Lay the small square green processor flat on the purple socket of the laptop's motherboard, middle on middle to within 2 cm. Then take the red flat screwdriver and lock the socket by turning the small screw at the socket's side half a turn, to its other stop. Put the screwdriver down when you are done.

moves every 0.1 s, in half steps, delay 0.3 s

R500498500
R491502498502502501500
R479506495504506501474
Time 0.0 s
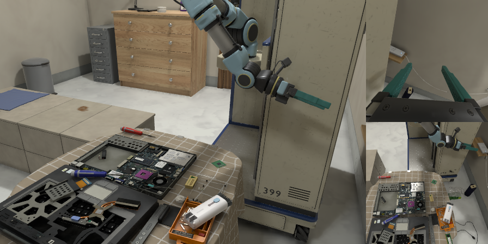C525 R607578453587526458469463412080e500491501

R458512489510512503500
R436520482515518506500
R414530478521524508500
R398536477526528509500
R388538479527530510500
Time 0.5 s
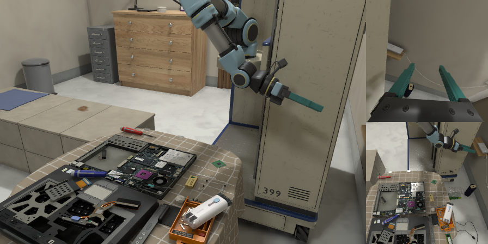C525 R600580451584530454464467413061e498490503

R384538486529532511500
R385538494529532511500
R384538499527532510500e486478539
R385538504527532510500e487482538
R386538510529532511500e492482534
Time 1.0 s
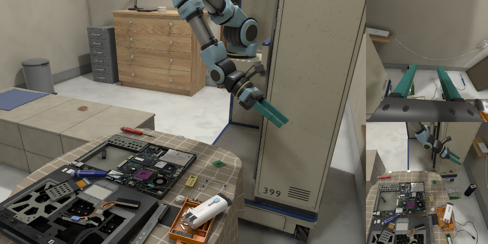C525 R571590446566550444443484419054e493484513

R390540513527530510500
R398544517526530509500
R415548517523524509500
R439548512517518508500
R464542505509512504500
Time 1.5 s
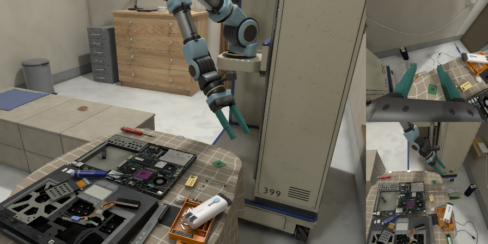C525 R541601448544569443423497437054e490480523

R483532500505506504500
R496520499
R500508500
hold
hold
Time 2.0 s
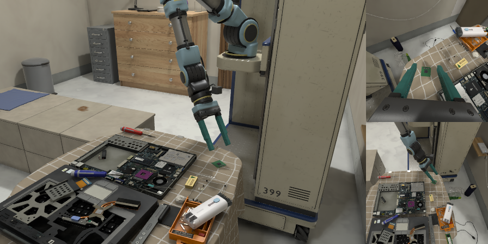C525 R529613450534577446416500446054e490482520

hold
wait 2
R503496500
hold
hold
R500500500
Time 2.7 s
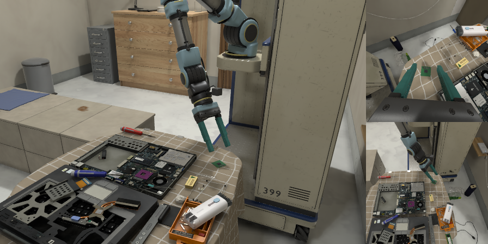C525 R529613450534577446416500446054e491482518

R500506500
R500516500500500500497
R501528498
R502536497
R502540497501502498497
R501538498
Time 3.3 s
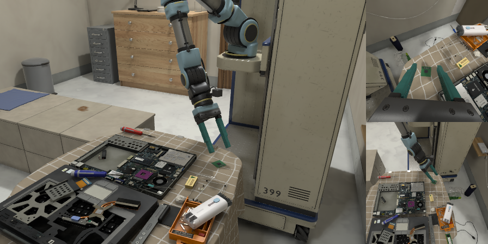C525 R529615450534577446416500446053e491483517

R500530500e496528482
R500520500e497520488
R502512501e499510492
Re501506496
R500502500
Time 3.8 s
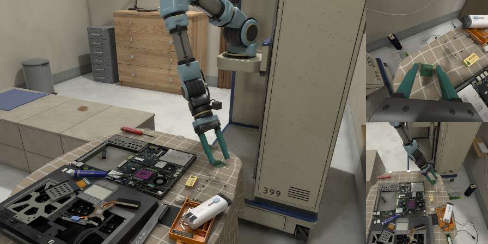C525 R529625449534577447415501447048e490491510

hold
R500502500500500500497
hold
R500502500500500500497
hold
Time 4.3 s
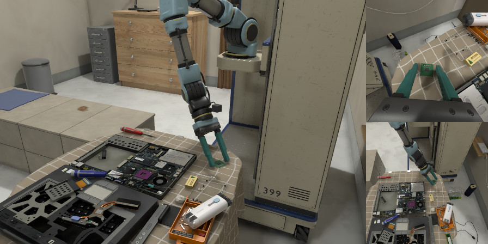C525 R529626449534577446415500447047e490493509

R500502500500500500497
hold
R500502500500500500497
hold
R502502501502500501497
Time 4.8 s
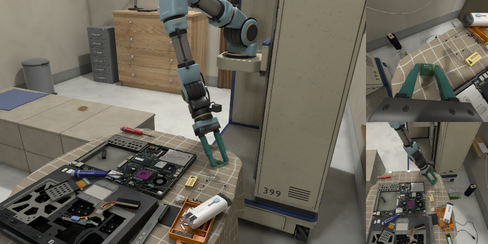C525 R529626449534577446415500447040e490493510

hold
R503502500500500500497
hold
R500502500
hold
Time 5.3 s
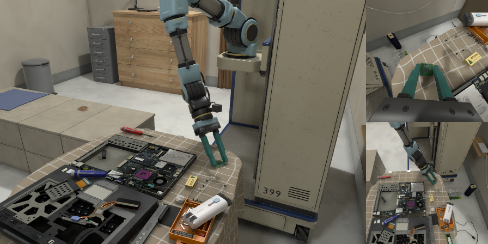C525 R529626449534577446415500447034e490492509

hold
R500492500
R500480500
R495462496500504500500
R485452494500510500500
R466450489500520500500
R446456485500530500500
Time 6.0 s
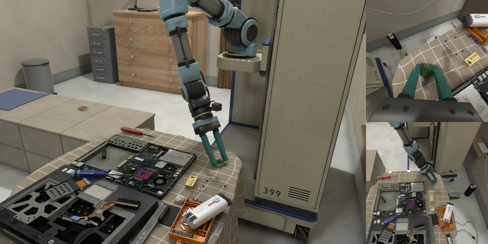C525 R529625449534577446415500447034e490491510

R425466480500542500500
R409478478500550500500
R401486479500554500500
R396494483500556500500
R392498487500558503500e549490461
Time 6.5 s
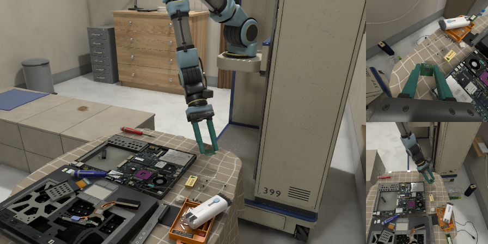C525 R518613446521577440405501468034e495480515

R393500493500556503500e565494446
R404500496499550502500e563500445
R417502501499544502500e553506452
R439504502502532501500e541508461
R462502501502520501500e534508471
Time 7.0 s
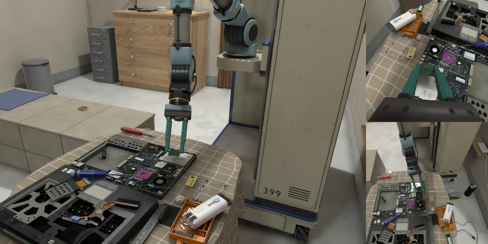C525 R490612442489578438402501519034e506477508

R482500501500510503500
hold
hold
hold
R496504492
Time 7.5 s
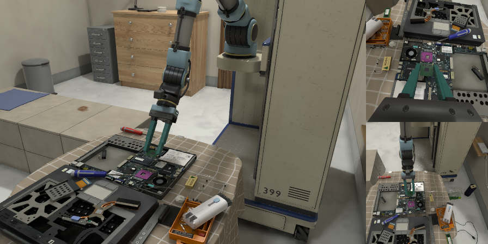C525 R475613442473577443410500543034e515478499

R491510481e505516484
R484518468500502500500e511528471
R480524460e515538464
R478528459e513542462
R480528463e509540467
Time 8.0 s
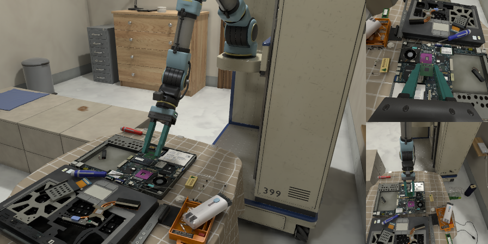C525 R474614440472577443410499543034e516480497

R488524476e505532476
R494518488e501522486
R498510496e500512493
R500506500e501508496
Re500504497
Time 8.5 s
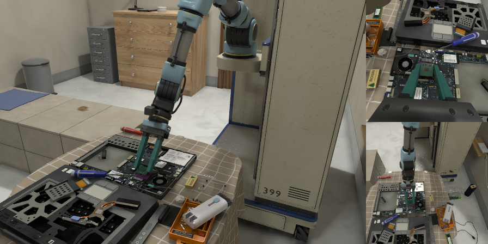C525 R469621431472578444410500544034e518490489

R500502500
hold
hold
R500498500
hold
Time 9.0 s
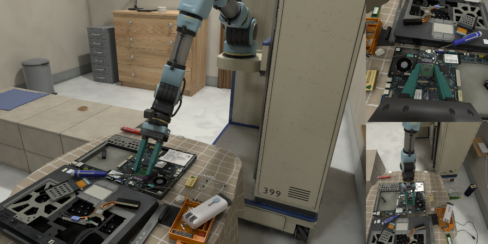C525 R469623430472577443410500544034e518492488

hold
hold
R500498500500500500504
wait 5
R502492501
R500486503e509490502
R497474508500496500500e507482508
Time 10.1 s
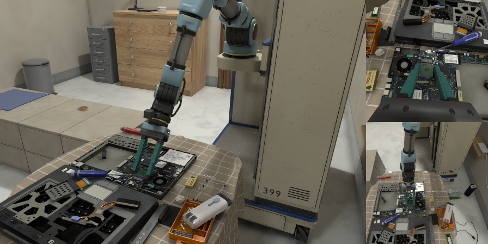C525 R469623430472577443410499544038e518492488

R492464514500492500507e491472523
R480458527500482500500e458464546
R470460540500472500500e431464566
R459466559498462499500e410472585
R454472573498452499500e404484593
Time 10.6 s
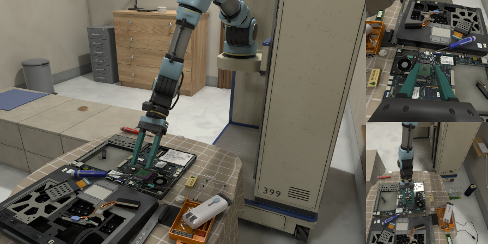C525 R467616432474577442408499540044e518488491

R452476581498448499500
R454480585500446500500
R458486591500444500500
R461490596500444500500
R465494598500444497500
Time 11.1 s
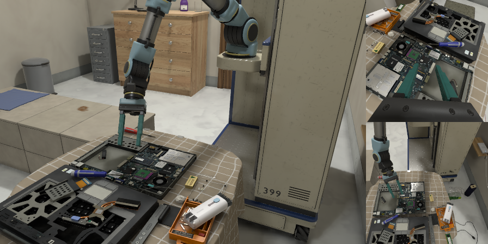C525 R456609450499577436400499501045e497481511

R469496599500444497500e455538527
R474502603500442500500
R475506604500442500500
R478510603500442500500
R483514604500444500500
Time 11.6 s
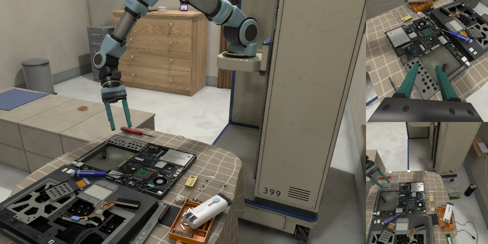C525 R447607476531577444413500451045e484487523

R488514593500448500500
R490512580500456500500
R493508557501468498500
R495506536501480498500
R500502517500490500500
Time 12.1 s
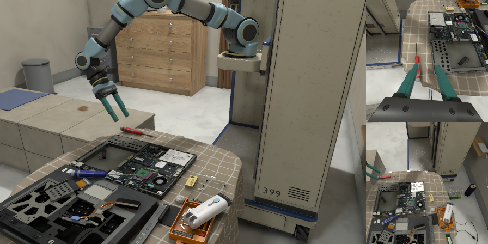C525 R442610503555577466448499414045e473499530

R501498506
hold
hold
R504506498
R505516496500500500497
R508528496
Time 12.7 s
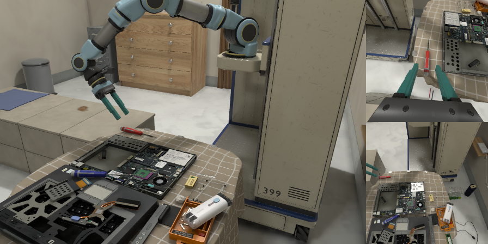C525 R441611510559576474460500408045e471503532

R511536496502502501497
R512542494e498524486
R509542494500500500497
R507534498500500500500
R503522500499500502497
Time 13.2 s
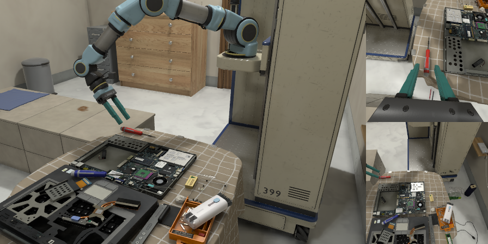C525 R443617509559576474459500409040e470506531

R503514500
R500508500
R500502500
hold
R502498501502500501497
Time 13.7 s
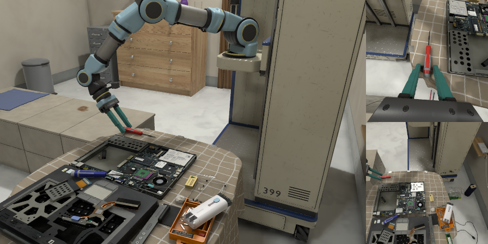C525 R444626508559577474459500409034e469512530

hold
R501498498500500500497
R500498500
R500498500500500500497
hold
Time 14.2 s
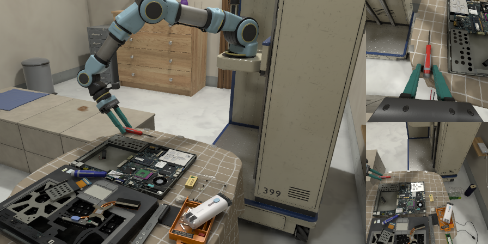C525 R444626508558577474459500409030e469512529

R500498500500500500497
hold
R502498501500500500497
hold
R500498500500500500497
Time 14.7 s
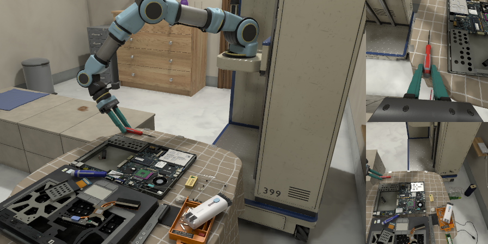C525 R444626508558577474459500409021e469512529

hold
R500498500500500500497
hold
R502498501500500500497
hold
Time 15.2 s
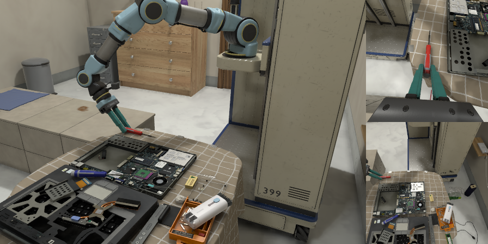C525 R444626508559577474459500409018e469512529

hold
R500488500501500506500
R500474497504498511500
R499456494507496520500
R499442494510492527500
R500430490514490535500
R501426486516488542500
R503430482515484546500
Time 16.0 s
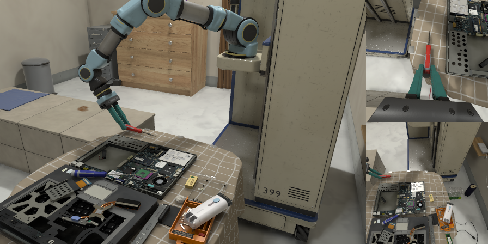C525 R444621507552582477460500408018e473504527

R503440482514482548500
R506448482513480547500
R510452483511480546500e598438468
R515460484510478547500
R519466484507478548500
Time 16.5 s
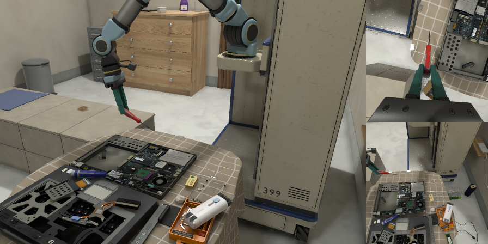C525 R444604504518598494473499404018e495477518

R524472488504480548500
R529478491504480548500
R531484495501480548500
R536488499499480549500
R540492503499482549500
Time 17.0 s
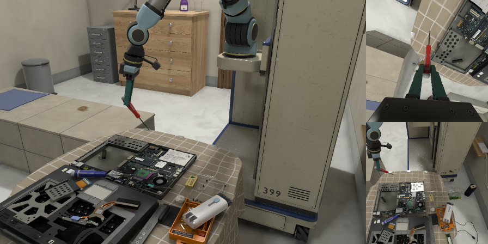C525 R448594499475597500493498400018e521463512

R542498504496484549500e535514469
R541502505494486545500e506522472
R536502509496490539500e489528472
R525502506497492528500e486528472
R516502505497496518500e489524477
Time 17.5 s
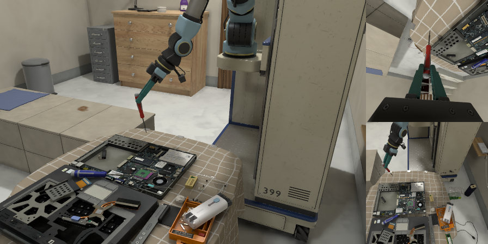C525 R458591499435576492512499401018e537461506

R510500500498498509500e495514486
Re501506496
hold
hold
hold
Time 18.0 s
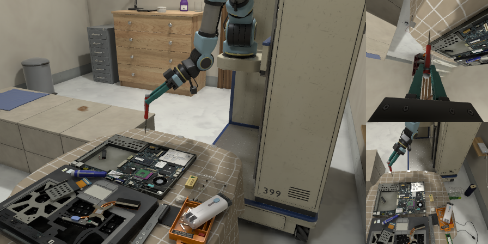C525 R465592500421559485518500402018e534467500

hold
R499500502
R499504502e487504500
R502508501e480506503
R502508501e479506502
R500508500e484506501
R499508502
